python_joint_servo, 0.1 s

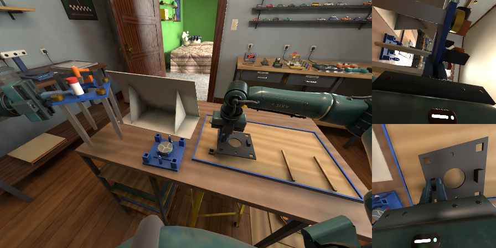R joints 91 57 -91 113 -98 88 -98, 449 -255 66, 15 -6 -99, -44 -90 -1, 11. L joints 59 49 -35 68 -34 79 -163, 558 246 254, 14 -99 1, -1 1 100, 8. Torso joints 272. Base. Head -13 38. Camera 114 -20 433, 77 -18 -62, -23 -97 0
right.servo_j([1.592, 1.003, -1.582, 1.977, -1.713, 1.538, -1.710])
right.gripper.move(0.011)
left.servo_j([1.024, 0.853, -0.617, 1.182, -0.598, 1.371, -2.839])
left.gripper.move(0.008)
torso.move(0.272)
base.move(0.000, 0.000, 0.000)
head.move(-0.232, 0.662)

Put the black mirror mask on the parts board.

right.servo_j([1.553, 1.045, -1.598, 1.955, -1.754, 1.491, -1.767])
right.gripper.move(0.000)
left.servo_j([1.019, 0.852, -0.611, 1.184, -0.590, 1.368, -2.848])
left.gripper.move(0.000)
